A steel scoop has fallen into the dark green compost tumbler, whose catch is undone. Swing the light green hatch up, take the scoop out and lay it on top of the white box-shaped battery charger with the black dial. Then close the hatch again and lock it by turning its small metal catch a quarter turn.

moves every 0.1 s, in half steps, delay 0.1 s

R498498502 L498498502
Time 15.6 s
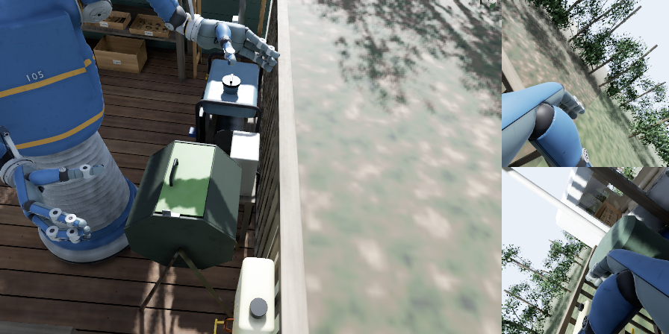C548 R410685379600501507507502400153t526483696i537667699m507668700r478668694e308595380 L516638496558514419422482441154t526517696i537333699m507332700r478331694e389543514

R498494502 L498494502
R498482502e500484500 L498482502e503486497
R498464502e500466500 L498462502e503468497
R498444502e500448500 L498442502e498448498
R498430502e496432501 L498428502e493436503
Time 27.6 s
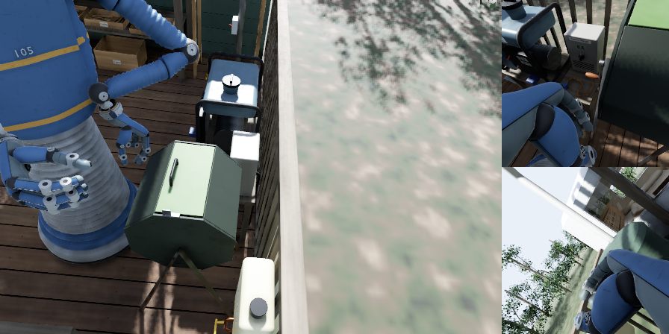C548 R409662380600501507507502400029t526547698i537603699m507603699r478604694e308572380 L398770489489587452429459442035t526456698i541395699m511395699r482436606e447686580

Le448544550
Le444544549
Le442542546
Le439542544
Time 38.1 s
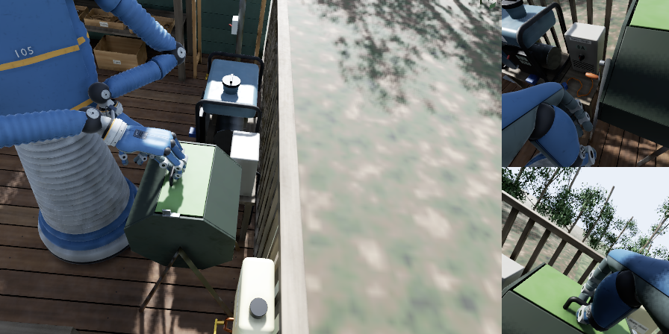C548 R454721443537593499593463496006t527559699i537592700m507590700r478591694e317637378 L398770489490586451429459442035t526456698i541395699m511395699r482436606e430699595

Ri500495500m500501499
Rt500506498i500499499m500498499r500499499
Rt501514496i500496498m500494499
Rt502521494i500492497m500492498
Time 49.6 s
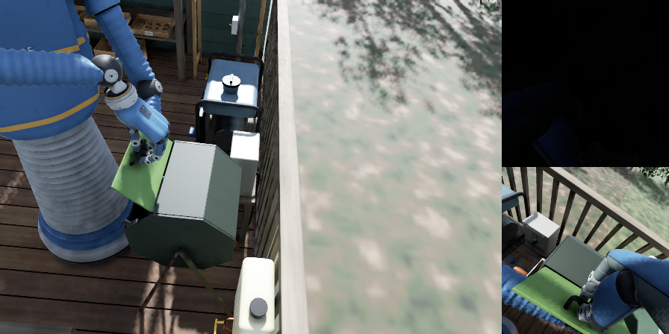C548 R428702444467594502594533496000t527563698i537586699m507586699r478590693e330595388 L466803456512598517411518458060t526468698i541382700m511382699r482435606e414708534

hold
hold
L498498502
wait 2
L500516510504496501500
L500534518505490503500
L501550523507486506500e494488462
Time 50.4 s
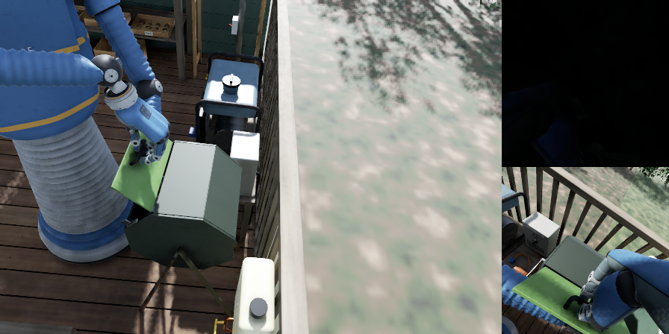C548 R428702444467594502594533496000t527563698i537586699m507586699r478590693e330595388 L466803456512598517411518458060t526468698i541382700m511382699r482436606e414708534

L503552523507486506500e500482455
L504548517505488505500
L505544515505490507500
L506542512505492507500
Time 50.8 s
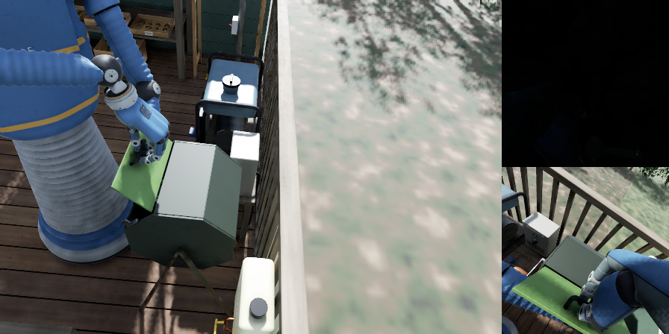C548 R428702444467594502594533496000t527563698i537586699m507586699r478590693e330595388 L467811460507597521414517452060t526468698i541382700m511382699r482435606e413707528

L505540507504494509500
L503538507503494507500
L501534504501494506500
Rt499516495m501491496r501497499 L498524500497494503500e499484469
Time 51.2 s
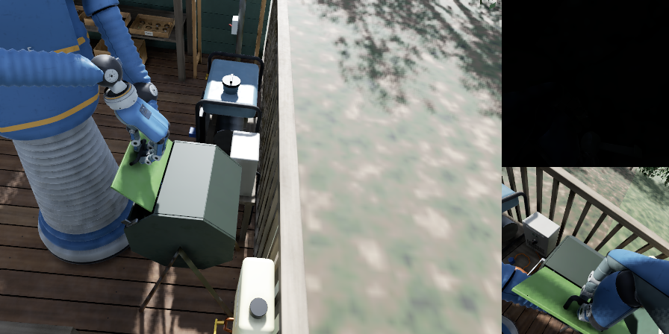C548 R428702444467594502594533496000t527563698i537586699m507586699r478590693e330595388 L467818462502597524415514449060t526468698i541382700m511382699r482435606e411704521

L495514497493496503500e505490485
L494506492492496500500t501500500e508496500
L492506492490496500500e503500505
L490504490490496500500t504503500
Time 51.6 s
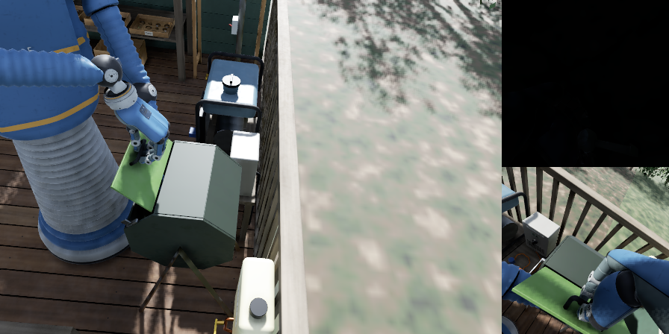C548 R428702444467594502594533496000t527562698i537586699m507586699r478590693e330595388 L467821461499597522416511446058t524466697i541382700m511382699r482435606e412702519

L488504489490496500500t504504501
L488504489490494500500t505505501
L488504489490494498500
L488504489490494498500t504505501
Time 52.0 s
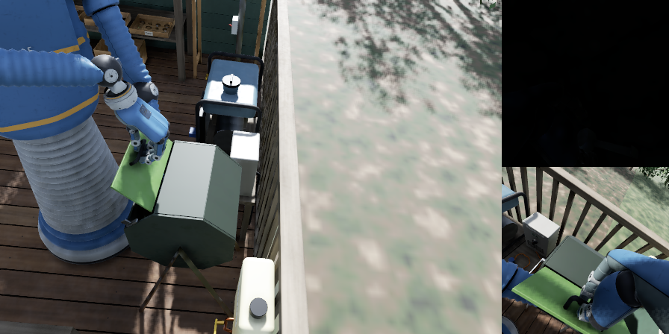C548 R428702444467594502594533496000t527562698i537586699m507586699r478590693e330595388 L466821459498599517418508444058t526466697i541382700m511382699r482435606e413703521

L486504489490496498500
L486504489490496500500
L486504491490496500500
L488504489490496500500t501504501
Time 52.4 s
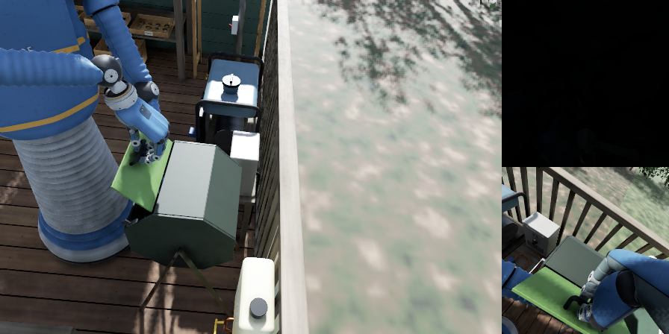C548 R428702444467594502594533496000t527562698i537586699m507586699r478590693e330595388 L465821457498599511419505441060t528468698i541382700m511382699r482435606e413704523

L490504492492496498500
L492504492494496499500t500504501
hold
Lt500502500
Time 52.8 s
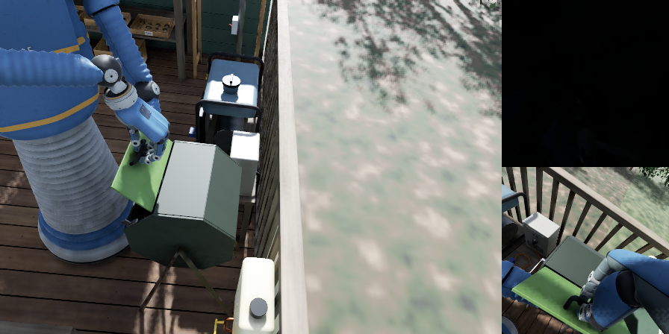C548 R428702444467594502594533496000t527562698i537586699m507586699r478590693e330595388 L464822455498600506421502439061t528469698i541382700m511382699r482435606e413705525

Lt500502500
L496502501
Lt500502500
Lt499497500i500504500m500504500
L496502507500498498500t499495500m500505500
L495504511500496498500i500504500
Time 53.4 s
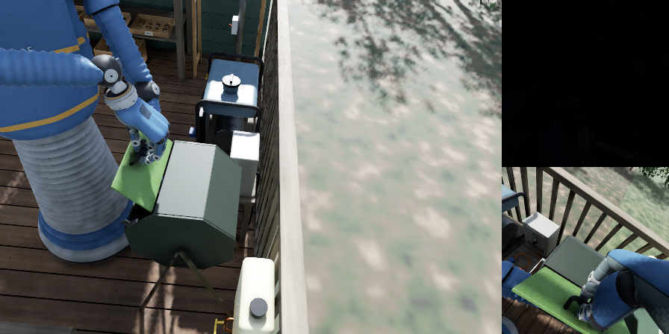C548 R428702444467594502594533496000t527562698i537586699m507586699r478590693e330595388 L463822455498600505421501439060t527469698i541383700m511382699r482435606e413705525

L496506516502494498500t500495500i500504500m500505500
L498506518502494498500t500495499i500504500m500505500
R498500500 Lt500494499i500504500
L497506514502496498500i500504500m500505500
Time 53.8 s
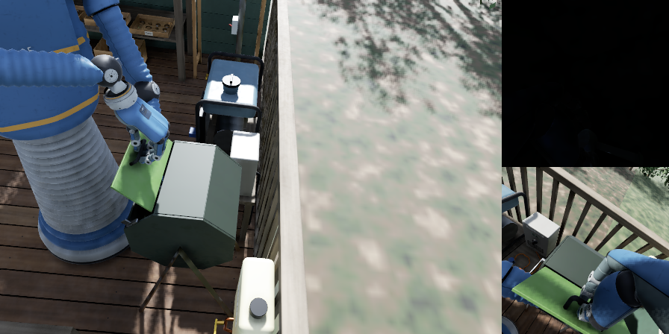C548 R428702444467594502594533496000t527562698i537586699m507586699r478590693e330595388 L463822456497600505423501437051t527466698i541389699m511389699r482435606e413705526

L498506510t499496500i500504500m500505500
Lt499501500i500504500
Li500504500m500499500
Li500504500
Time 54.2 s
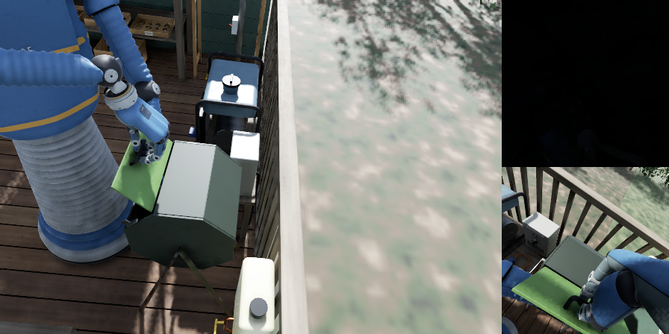C548 R428702444467594502594533496000t527562698i537586699m507586699r478590693e330595388 L463822457497600505424501435044t527464698i541393700m511393700r482435606e413705526

Li500504500
Rt500517495m501491495r500498500 Lt500496500i500500499m500503500r500500499
Lt500492499i500501499m500505499r500500496
Lr500500495
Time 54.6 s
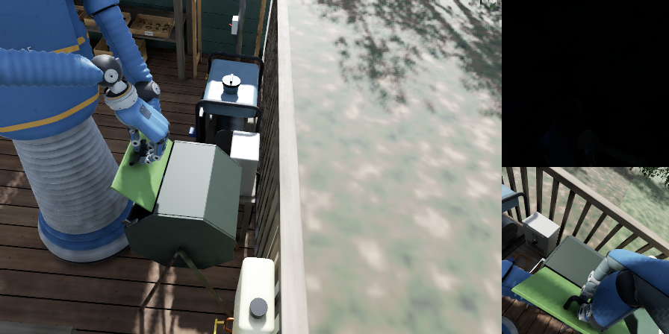C548 R428702444467594502594533496000t527562698i537586699m507586699r478590693e330595388 L464822457498600505424501435045t527465698i542395700m511392700r482435606e413705526

Li500503500r500500495
Lr500500495
Lt500493499r500500495
Rr500497499 Lm500503499r500499495
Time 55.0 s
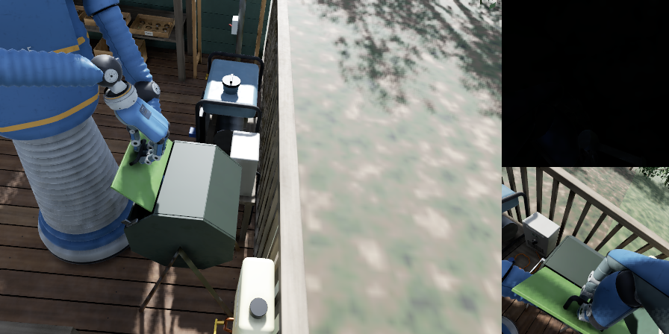C548 R428702444467594502594533496000t527562698i537586699m508586699r478590694e330595388 L463822457497600505424501435043t527464698i542395699m511394700r482435600e413705526

L497504505r500499496
L497494505r500499496
L495482505503502497500r500499496
L494466501501504494500
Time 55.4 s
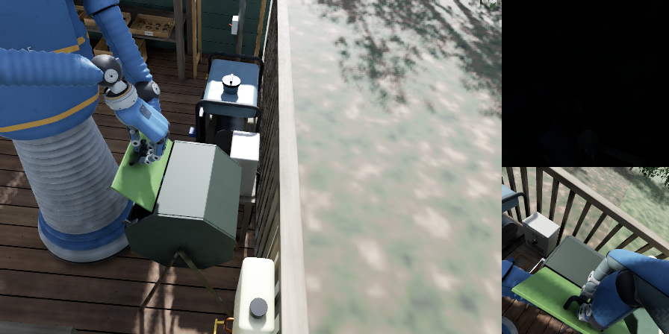C548 R428702444467594502594533496000t527562698i537586699m508586699r478590694e330595388 L463822457498600505424501435043t527463698i542395700m511394700r482434594e413705526

L492454492500506490500i499503499m500504499r500498498
L492452488499508487500
L494454488499508485500r500498498
L494466490
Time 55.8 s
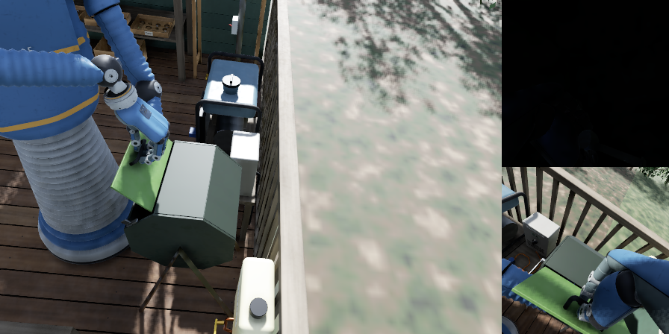C548 R428702444467594502594533496000t527562698i537586699m508586699r478590694e330595388 L463816456502600505422505437042t527463698i542395699m511394700r482432591e414706530

hold
L498492498500502498500
hold
hold
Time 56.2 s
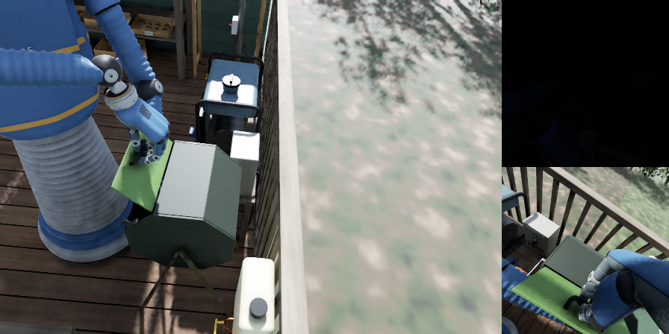C548 R428702444467594502594533496000t527562698i537586699m508586699r478590694e330595388 L462813455507600505421508439042t527463698i541395699m511394700r482431590e415706531

hold
L505486497495504495500
L512478492490508490500
L517468489487510485500
L519466490486512482500
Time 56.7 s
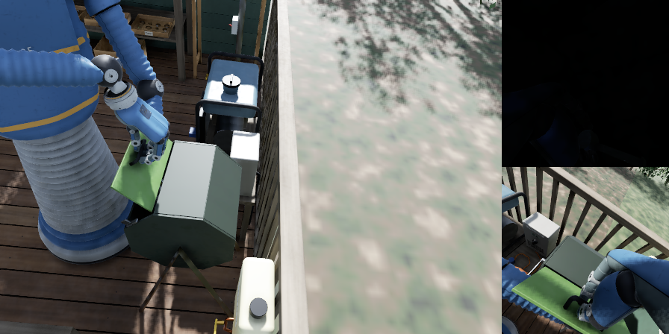C548 R428702444467594502594533496000t527562698i537586699m508586699r478590694e330595388 L463811454509600503420509441042t527463698i541395699m511394700r482431590e416706533

L519464488484512482500
L519462488484514482500
L518458486484514482500
L518454486483516484500
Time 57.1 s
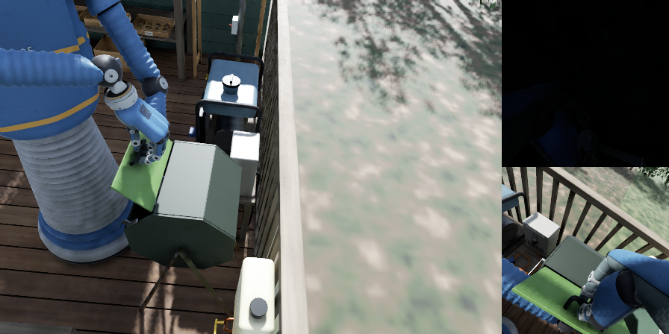C548 R429702444467594502594533496000t527562698i537586699m508586699r478590694e330595388 L467806452518598494417512445042t527463698i541395699m511394700r482431590e419707540

L512450484483516484500e520498546
L508446483483518484500e522498550
L496436483481518483500e521498552
L484426480479520483500e521496552
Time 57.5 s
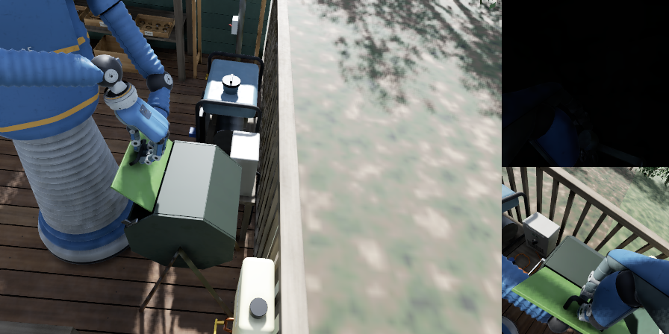C548 R429702444467594502594533496000t527562698i537586699m508586699r478590694e330596388 L470798449526595484414515451042t527463698i541395699m511394700r482431590e423706547

L466418476477516485500
L449418470478512487500
L430428466476506497500
L420442464474500504500e482512506
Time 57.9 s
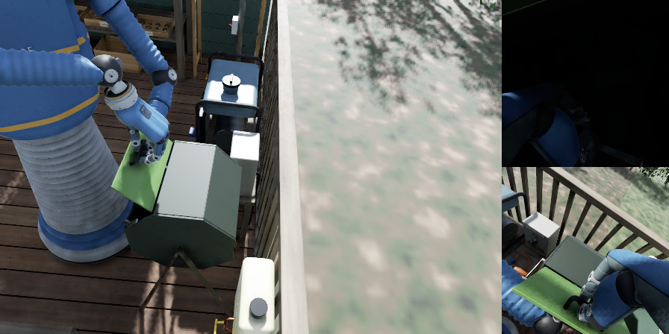C548 R429702444467594502594533496000t527562698i537586699m508586699r478590694e330596388 L467786445532590470411517458042t527463698i541395699m511394700r482431590e426706555

Rr501496499 L420452465472494508500e472520504
L423454470468488507500
L431454478467482503500
L440450486467480499500
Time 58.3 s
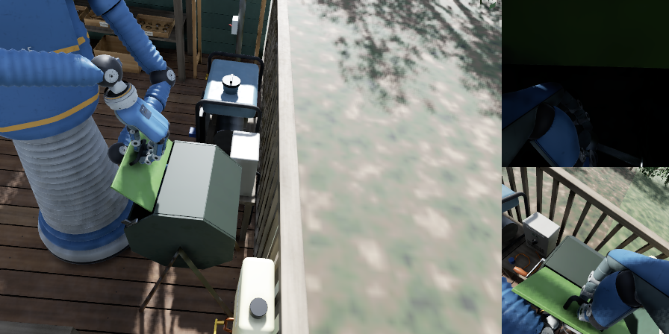C548 R429702444467594502594533496000t527562698i537586699m508586699r478589694e330596388 L455778439530586458411509455042t527463698i541395699m511394700r482431590e423708557

L444448492466480494500
L448446494469480493500e458524497
L449444497467480493500
L449440499467482493500
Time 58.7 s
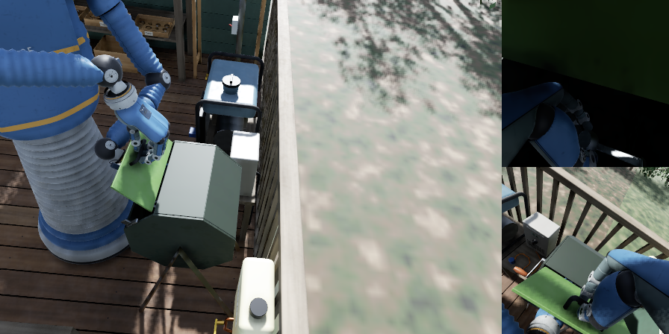C548 R429702444467594502594533497000t527562698i537586699m508586699r479589694e330596388 L447769436536577447417502445042t527463698i541395699m511394700r482431590e418711557

L451436501465486492500
L450434503465490492500
L442430503466494498500e475514519
L431428505470498504500e475514521
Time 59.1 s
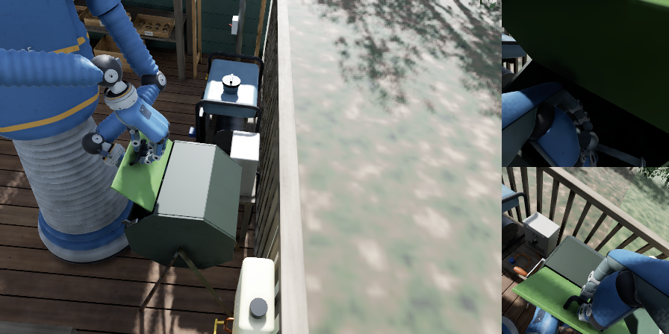C548 R429702444467594502594533497000t527562698i537586699m508586699r479589694e330596388 L440759436544565438422494438042t527463698i541395699m511394700r482431590e413714558

L421430507473504510500
L416434510477512511500
L417448512481522512500
L423458513483530511500
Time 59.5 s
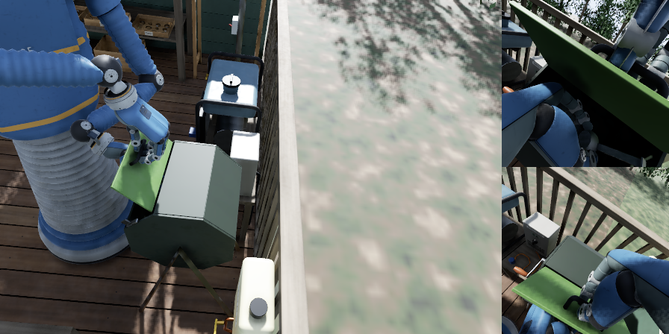C548 R428702444467594502594533497000t527562698i537586699m508586699r479589694e330596388 L429748436541557429422482440042t527463698i541395699m511394700r482431590e410716562

L433470514486534507500e529484570
L441478515487536505500e536478576
L449482517488538506500t502493499e542472579
L454486520489538504500
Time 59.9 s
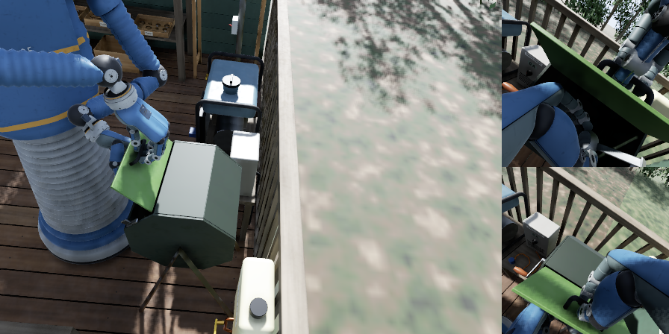C548 R428702444467594502594533497000t527562698i537586699m508586699r479589694e330596388 L417742437526552419415474455042t527463698i541395699m511394700r482431590e413714571

Rt501516495i499492497r500496498 L455490525491542504500
L456492531491544502500
L454496541492548500500
L452500551495550497500e569426604
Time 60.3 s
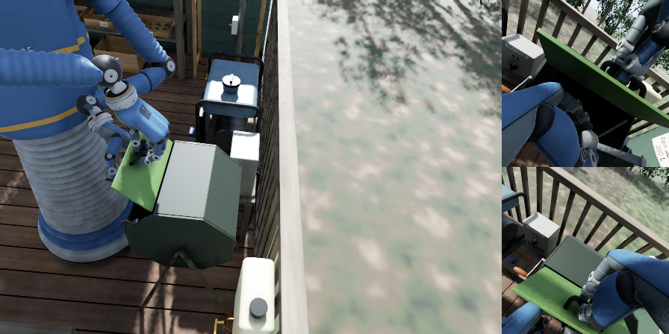C548 R428702444467594502594533497000t527562698i536586699m508586699r478589694e330596388 L410740440508548413408470475042t528463698i541395699m511395700r482431590e421708584

L450504567496550489500e564420609
L449510581498550483500e555416611
L448518603499546477500e544412613
L448526620500542473500e534412614
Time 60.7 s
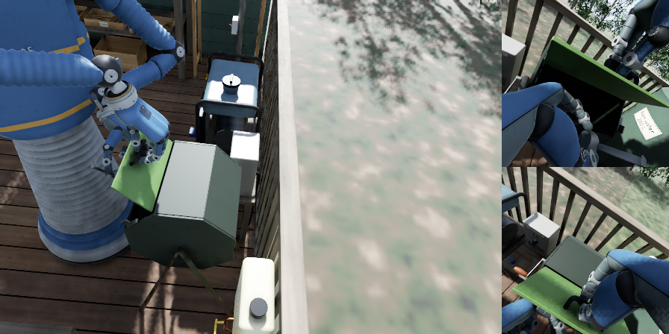C548 R428702444467594502594533497000t527562698i536586699m508586699r478589694e330596388 L401740449487546412403474500042t528463698i541395699m511395700r482431590e430697599

L453532635502536472500e522412612
L464536643505530470500e515414604
L481538647508522473500e513412595
L500540648512514474500e514412585
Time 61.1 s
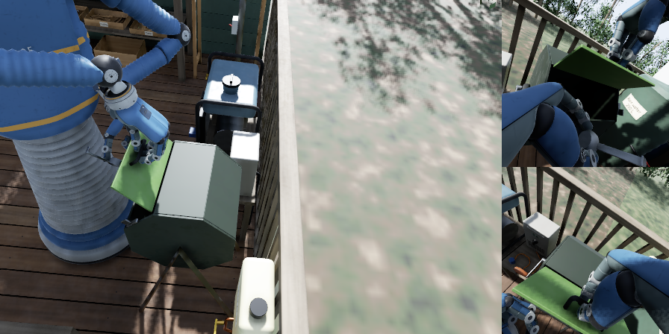C548 R429702444467594502594533497000t527562698i536586699m508586699r478589694e330596388 L394744468477549416403489520042t528463698i541395699m511395700r482431590e434684617

L525538643515506477500e516410573
L547538636519500478500e521410562
L573532621521494480500e523412550
L595528607521490480500e526414539
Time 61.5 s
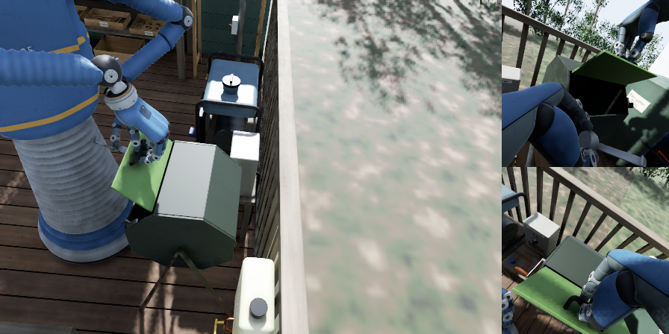C548 R429702444467594502594533497000t527562698i536586699m508586699r478589694e330596388 L396750490480558421403500525042t528463698i541395699m511395700r482431590e436671629

L613522591522488483500t500493499e526416529
L626518578524484483500e528420521
L637512566524482485500e528424514
L641506556525480487500e526428510
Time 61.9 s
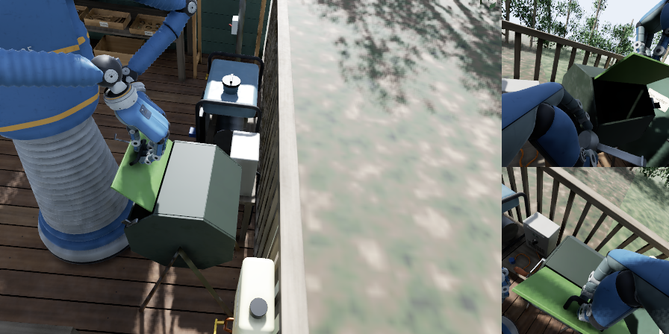C548 R429702444467594502594533497000t527562698i536586699m508586699r478589694e330596388 L412755506490568427402507520042t527463698i541395699m511395700r482431590e440658635

L643500549525478489500
L647496541527476490500
L645492537528474492500
L648490535530472493500
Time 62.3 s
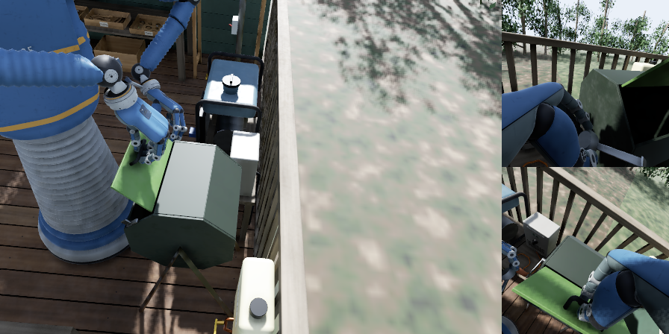C548 R429702444467594502594533497000t527562698i536586699m508586699r478589694e330596388 L434756515500577436401509511042t527463698i541395699m511395700r482431590e444647636

L648486533534470495500
L649482532538468496500
L649478530539468499500e516480485
L643476528541466501500
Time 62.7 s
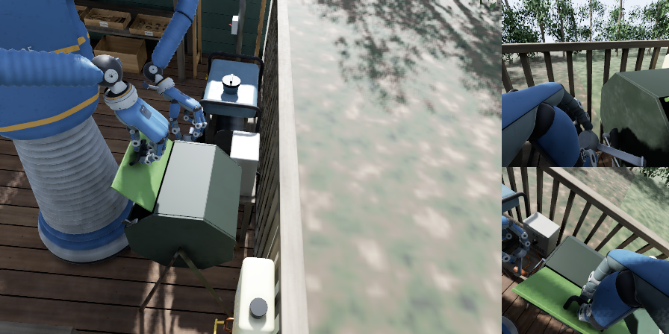C548 R429702444467594502594533497000t527562698i536586699m508586699r478589694e330596388 L458756521510587451401510498042t527463698i541395699m511395700r482431590e448639635

L639476529540466503500
L633474528542466505500
L627476529542468505500
L623478528541468507500
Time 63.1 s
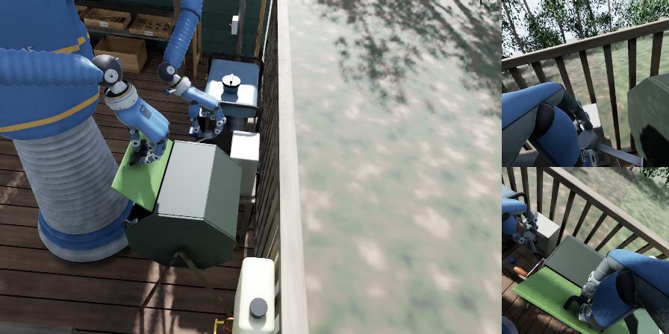C548 R429702444467594502594533497000t527562698i536586699m508586699r478589694e330596388 L480753527514595473402510483042t527463698i541395699m511395700r482431590e450637632

L617482528543470510500e523546446
L614486530543470510500
L608494531542470512500
L605504534540470513500
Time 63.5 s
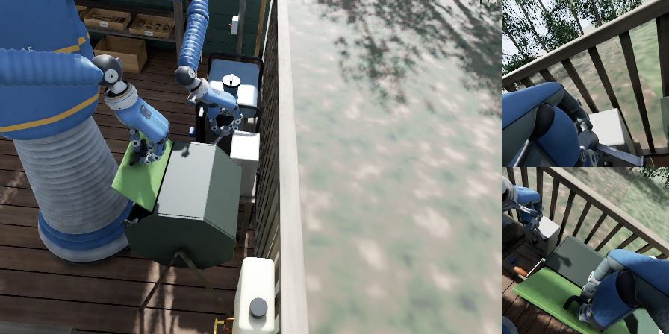C548 R429702444467594502594533497000t527562698i536586699m508586699r478589694e330596388 L499751533511599497405509469042t527463698i541395699m511395700r482431590e454642625

L602526539537470517500
L597548544531472517500e516562422
L575568540517478514500
L553580530502486511500
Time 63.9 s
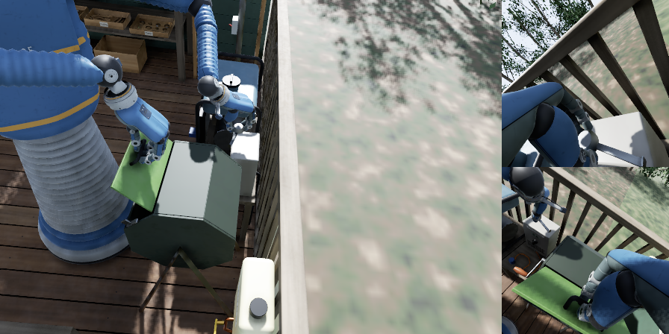C548 R429702444467594502594533497000t527562698i536586699m508586699r478589694e330596388 L515754540499598518411507456042t527463698i541395699m511395700r482431590e458650613

L527580516490494506500
L510572508484498500500
L503548503486500499500
L500526500
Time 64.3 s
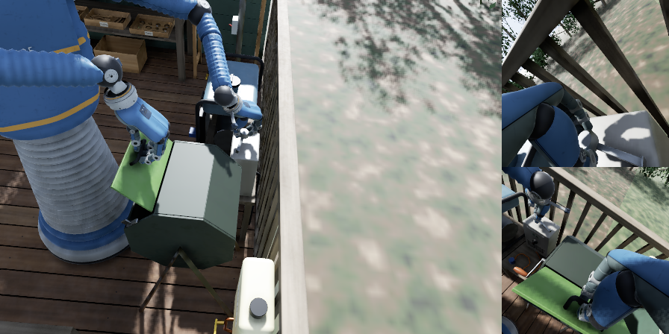C548 R429702444467594502594533497000t527562698i536586699m508586699r478589694e330596388 L521766544490598517413500450042t527463698i541395699m511395700r482431590e458655608

hold
hold
hold
hold
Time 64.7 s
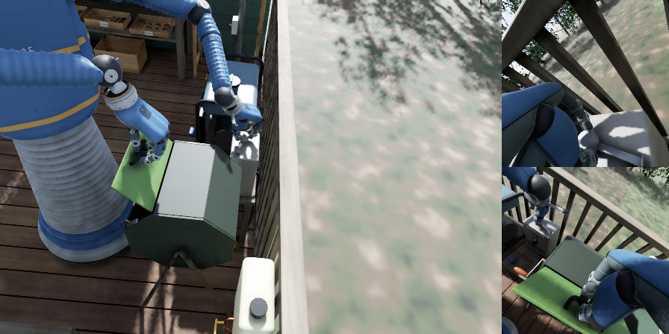C548 R429702444467594502594533497000t527562698i536586699m508586699r478589694e330596388 L521770544491599513413499450042t527463698i541395699m511395700r482431590e457655610

hold
L497502503
L496504507
L498508508
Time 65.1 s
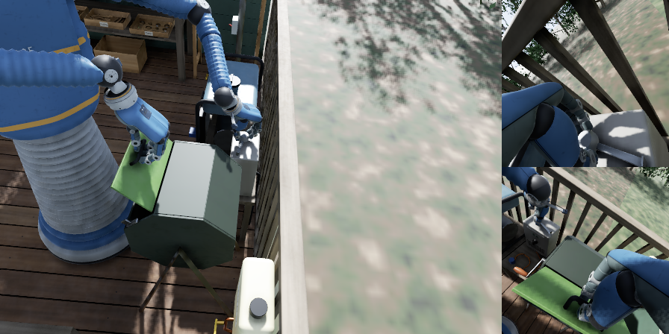C548 R429702444467594502594533497000t527562698i536586699m508586699r478589694e330596388 L521770544491599513413499450042t527463698i541395699m511395700r482431590e457655610

L499510506
L497510503
L498510502
L498510502500500498500
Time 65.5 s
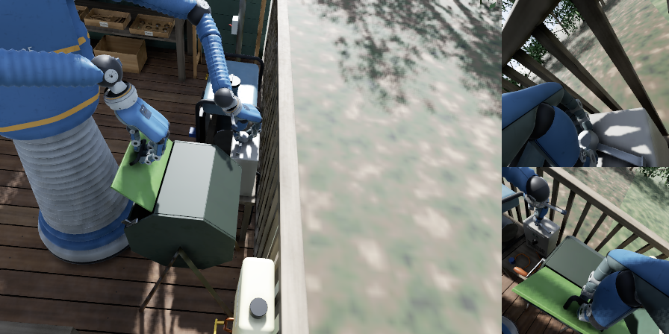C548 R429702444467594502594533497000t527562698i536586699m508586699r478589694e330596388 L521772545491599513413499450042t527463698i541395699m511395700r482431590e457655610

L498510500
L498510500e495516493
L498510500
R496498499500500500500 L498498500
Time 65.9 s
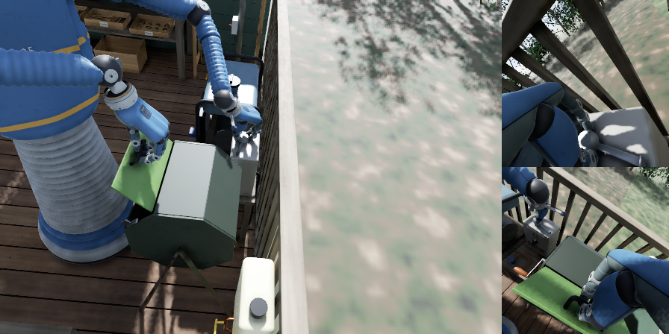C548 R429702444467594502594533497000t527562698i536586699m508586699r478589694e330596388 L521773545492599513413500450042t527463698i541396699m511394700r482431590e457656609

hold
L496496499
hold
hold
hold
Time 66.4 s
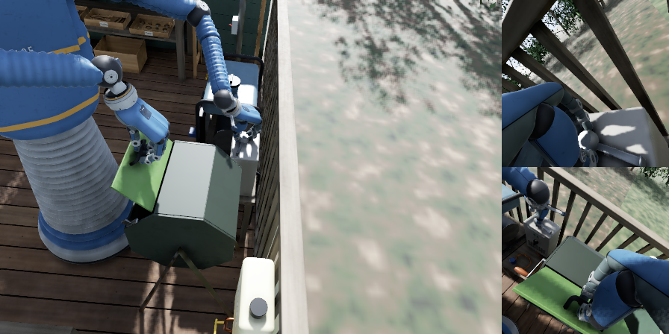C548 R428702444467594502594533497000t527563698i536586699m508586699r478589694e330596388 L521773545492599513413500450042t527463698i541395699m511395700r482431590e456657609

Lt500494499i500502500m500503499
Lt500498500i500501500m500501500
Lt500501500i500499500m500499500
Lt500502500i500498500m500498500
Lt500503500i500497500m500497500
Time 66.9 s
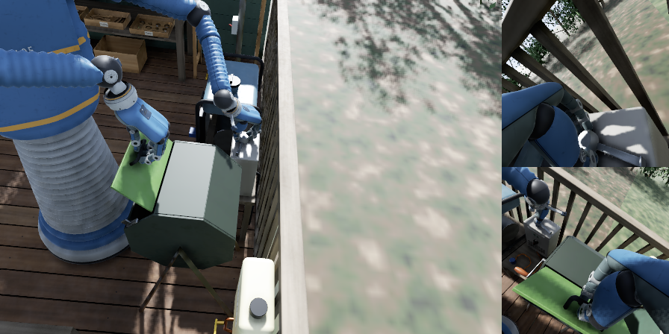C548 R428702444467594502594533497000t527563698i536587699m508586699r478589694e330596388 L521773545492599513413499450044t527464698i542395700m511394700r482431590e457657609

Lt500504500i500496500m500496500
Lt500510500i500486500m500486500r500502507
Lt500506500r500504510
Lt500503500i500490500r500504511
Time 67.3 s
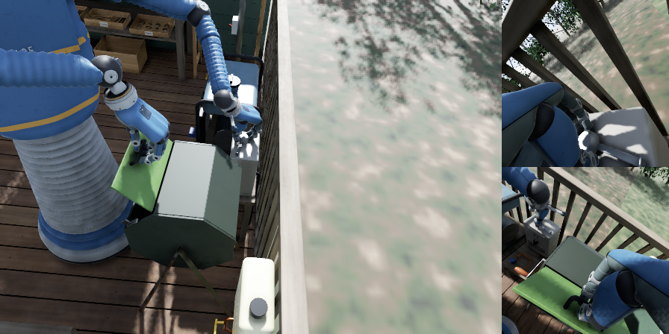C548 R428702444467594502594533497000t527563698i536587699m508586699r478589694e330596388 L521773545492599513413500450055t527469698i542389700m511388700r482432591e457657609

Li500496500r500501509
Lr500500507
hold
hold
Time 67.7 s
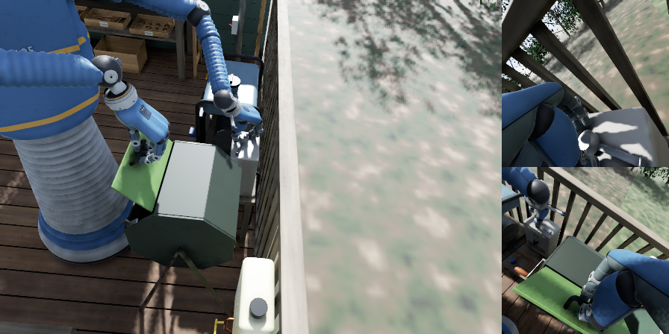C548 R428702444467594502594533497000t527563698i536587699m508586699r478589694e330596388 L521773545492599513413500450068t527472698i542379700m511378700r482435604e457657609

Lr500500501
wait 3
L498484500
L498468500
L498452500
L498444500
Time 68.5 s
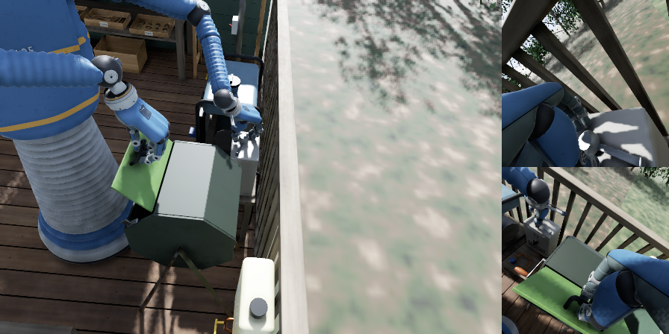C548 R428702444467594502594533497000t527563698i536587699m508586699r478589694e330596388 L521772544492599513413500450068t527472698i542379700m511378700r482435606e457656610

L498444498
L498446498
L498460500
hold
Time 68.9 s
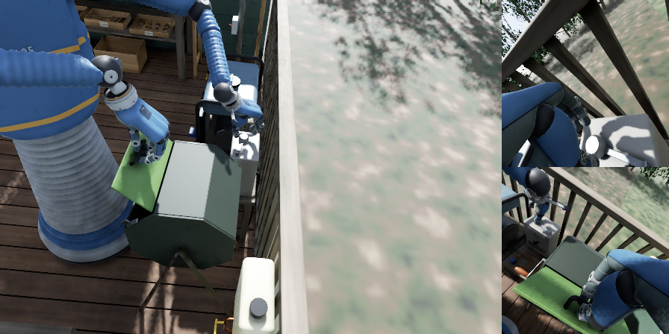C548 R428702444467594502594533497000t527563698i536587699m508586699r478589694e330596388 L521764544492599513413500450068t527472698i542379700m511378700r482435606e458652612

L498490498
hold
hold
Rt500515495i500493497r501496498
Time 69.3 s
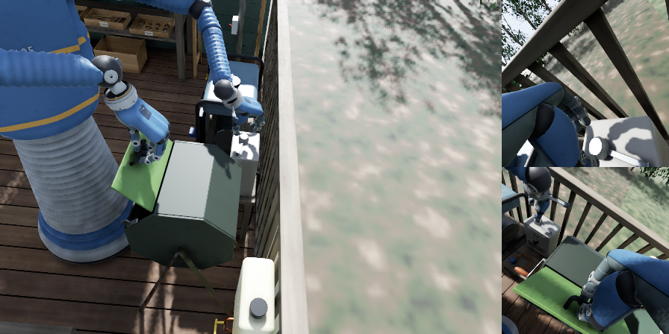C548 R428702444467594502594533497000t527563698i536587699m508586699r478589694e330596388 L522761544492599513413500450068t527472698i542379700m511378700r482435606e458650612

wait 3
L496496501
hold
R498498502
hold
L498498500
